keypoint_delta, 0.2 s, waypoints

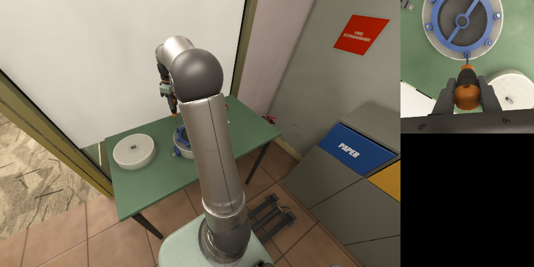R -130 427 594, 0 100 0, -31 0 -95, 31. Base. Camera 723, 0 73 68, 100 0 0

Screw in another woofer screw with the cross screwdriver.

R500502500514500480486500520 B500500500
